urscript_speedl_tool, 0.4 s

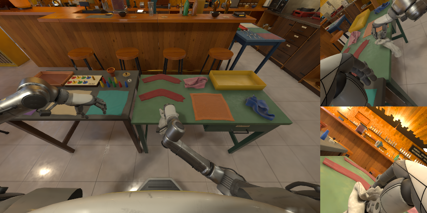R 43 582 439, -4 84 54, -8 -54 84, 3, tips 17 43 134, 25 61 136, 6 63 135, -11 57 131. L -341 458 330, 0 100 0, -87 0 -50, 69, tips 12 -8 134, 25 -94 135, 7 -93 135, -11 -94 131. Base. Head 0 50. Camera 1457, 0 77 64, 100 0 0

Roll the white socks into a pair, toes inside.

speedl(in_tool([-0.008, 0.062, 0.064, 0.16, 0.01, 0.01]), a=5) # right
rq_move(255) # right
set_thumb([0.000, 0.000, 0.000]) # right
set_index([0.000, 0.000, 0.000]) # right
set_middle([0.000, 0.000, 0.000]) # right
set_ring([0.000, 0.000, 0.000]) # right
speedl(in_tool([0.000, 0.000, 0.000, 0.00, 0.00, 0.00]), a=5) # left
rq_move(85) # left
set_thumb([0.000, 0.000, 0.000]) # left
set_index([0.000, 0.000, 0.000]) # left
set_middle([0.000, 0.000, 0.000]) # left
set_ring([0.000, 0.000, 0.000]) # left
set_base([0.000, 0.000, 0.000])
set_head([0.00, 0.00])
